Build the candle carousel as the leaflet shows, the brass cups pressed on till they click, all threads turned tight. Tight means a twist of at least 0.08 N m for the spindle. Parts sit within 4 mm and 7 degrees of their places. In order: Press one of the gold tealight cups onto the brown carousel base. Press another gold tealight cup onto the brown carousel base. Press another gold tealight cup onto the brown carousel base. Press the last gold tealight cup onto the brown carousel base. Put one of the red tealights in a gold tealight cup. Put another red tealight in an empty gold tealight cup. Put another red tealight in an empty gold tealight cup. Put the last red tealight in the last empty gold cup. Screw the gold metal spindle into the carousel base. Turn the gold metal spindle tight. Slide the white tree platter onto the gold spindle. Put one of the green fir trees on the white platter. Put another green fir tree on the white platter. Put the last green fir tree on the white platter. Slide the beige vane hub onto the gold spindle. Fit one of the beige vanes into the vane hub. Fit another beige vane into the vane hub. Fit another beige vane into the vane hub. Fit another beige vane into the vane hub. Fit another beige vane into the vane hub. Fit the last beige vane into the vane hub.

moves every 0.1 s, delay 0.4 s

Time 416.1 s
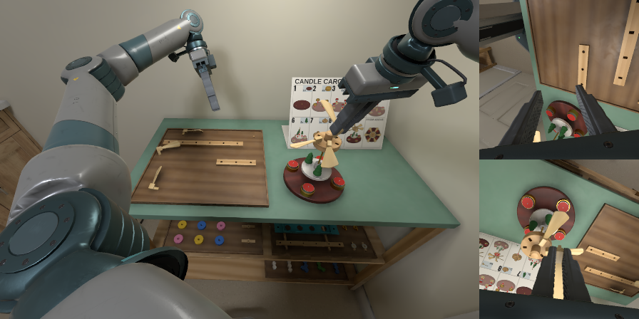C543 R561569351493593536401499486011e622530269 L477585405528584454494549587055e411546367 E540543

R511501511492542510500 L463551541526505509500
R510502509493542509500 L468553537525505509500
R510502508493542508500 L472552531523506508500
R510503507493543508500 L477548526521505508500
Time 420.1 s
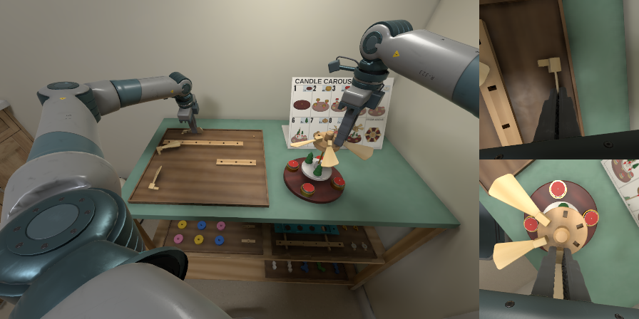C543 R576592367500600500571500570011e601536286 L445637446502596526508474596002e396557359 E540543

L501475499
L500483499
hold
L500495499
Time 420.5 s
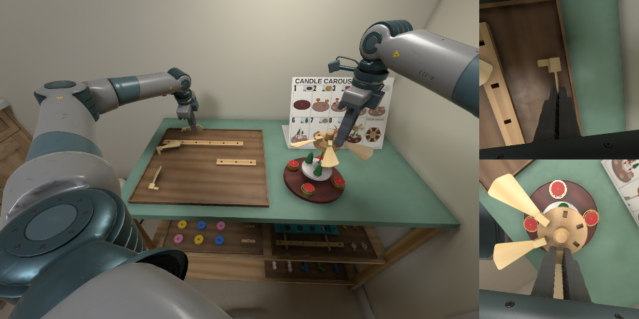C543 R576592367500600500571500570011e601536286 L445633446502597526508474596002e395556358 E540543

hold
hold
hold
R500499498500500500510 L505490493497504499500
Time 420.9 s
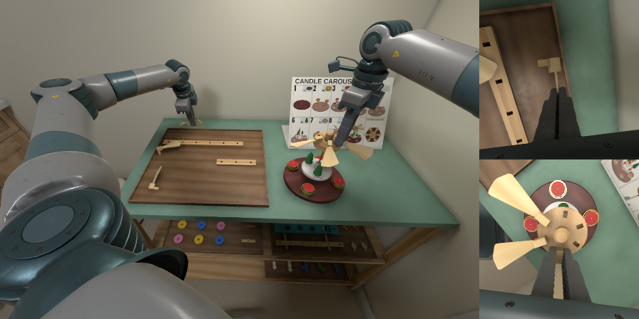C543 R576592367500600500571500570011e601536286 L445627446502597526508474596002e395555358 E540543

R500497498500500500507e496501502 L510480487494508498500e506493504
R500488498e494493501 L517465479489514496500
R500478498501499500500 L521455472485519495500
R500472499501492501500 L526448466482523493500
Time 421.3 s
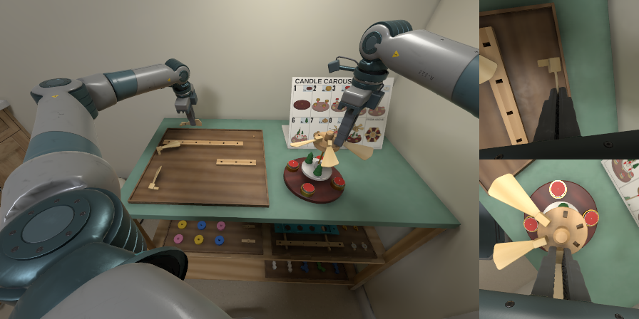C543 R576592367500600500571500570011e601536286 L445626446502597526508474596002e395555358 E540543

R499472499501483503527 L528445463482524492500
R499476499502472505500 L531446460482525490500
R498479498503465506500 L534449457482524489500
R498482498504460507500 L536454454483524488500
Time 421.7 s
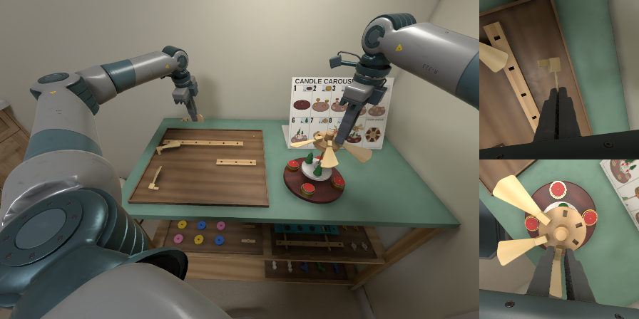C543 R576588367500600500571500571018e601534286 L451616439509599513523485596002e396553359 E540543

R498482498505459507500 L539459451484524487500e520491511
R497483497507458507500 L541466448483526484500e519495510
R494484494508458506500 L543471445482527480500e518499510
R493487491508460506500 L544478443482527478500e516505509
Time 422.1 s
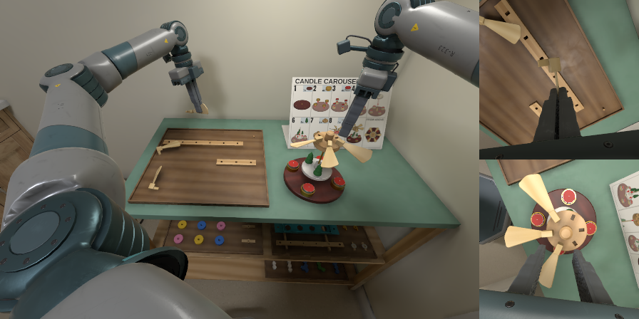C543 R575580367495600501545501589045e600530285 L461598427521597489548500588002e402549362 E540543

R493489490508463505500 L545483442483525477500e513509507
R492491490509463505500 L546488442485523477500e511512506
R492493490510462505500 L546491442486520476500e508514505
R492494490511460506500 L546492442486519476500
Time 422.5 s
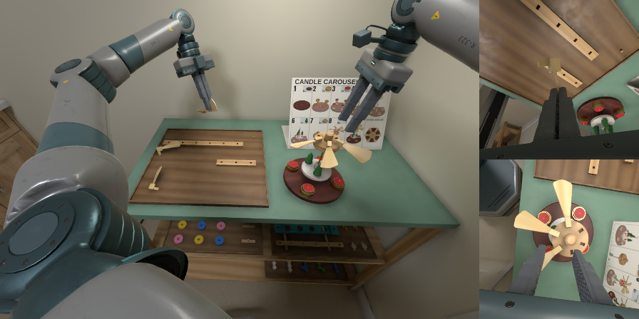C543 R574576367487599503504497600045e603530284 L473589413530590467569504572002e407547365 E540543

R492495489512459506500 L546492442486517475500
R492496489513459505500 L546493443486517473500
R492496488514460505500 L545492443486516470500
R490496487514460505500 L544490445486515467500
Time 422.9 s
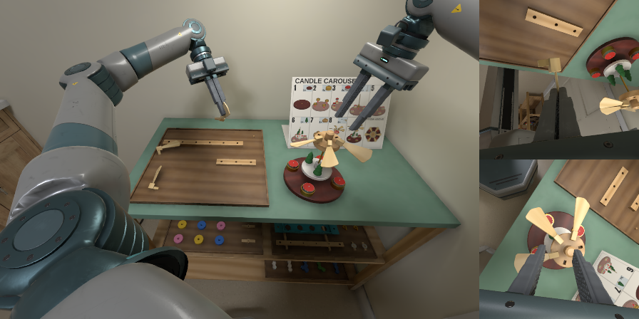C543 R571572364478597506456485589045e607531281 L490583392539570441587492548002e409549367 E540543

R490497486515461505500 L542488446485514465500e516525506
R489497486517461504500 L542487447487511469500
R489498485518461504500 L543486447489508474500
R490498485518461504500 L544485447491505477500
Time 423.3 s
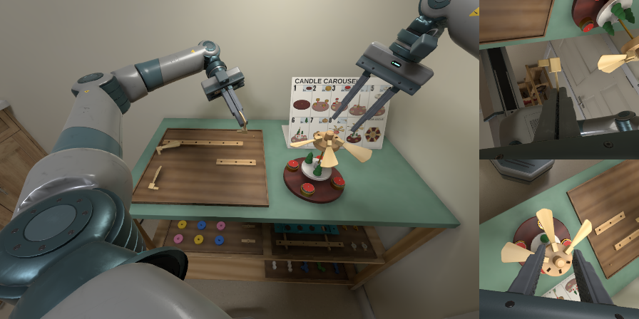C543 R568571361469595507422470556045e612535279 L505581373544547424589470533002e411556368 E540543

R489498485519461504500 L543483448491504478500e522522506
R490498486520462504500 L539483453491503478500e521521505
R490498486521463504500 L534483459491503479500
R491498487521463503500 L526485467493502483500
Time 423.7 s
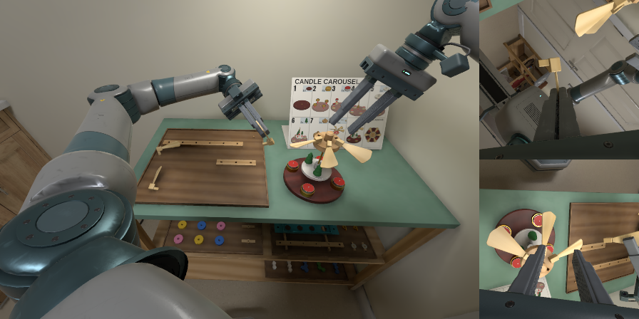C543 R565571356461592509409460509045e617541276 L519577356545520413579445528002e416563369 E540543

R491498488522463503500 L519489476494501487500
R491497489523464503500 L510493486
R491498488524465503500 L505496493
R491497487524467502500
